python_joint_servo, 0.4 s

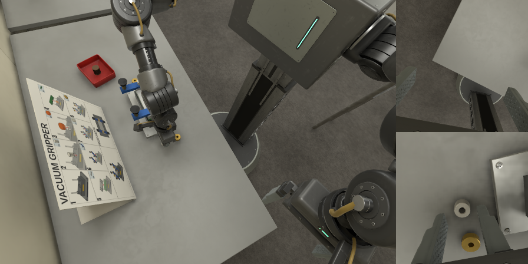R joints 83 6 -118 83 -61 -4 4, 504 -77 45, 0 0 -100, -27 -96 0, 38. L joints 138 33 -134 95 -74 37 142, 533 342 434, 0 0 -100, 0 -100 0, 110. Torso joints 843. Base. Camera 714 206 840, -38 -25 -89, -73 67 12
right.servo_j([1.443, 0.102, -2.059, 1.451, -1.057, -0.070, 0.067])
right.gripper.move(0.038)
left.servo_j([2.402, 0.580, -2.330, 1.652, -1.291, 0.646, 2.471])
left.gripper.move(0.110)
torso.move(0.843)
base.move(0.000, 0.000, 0.000)

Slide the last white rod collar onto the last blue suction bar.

right.servo_j([1.394, 0.088, -2.079, 1.388, -1.024, -0.084, 0.027])
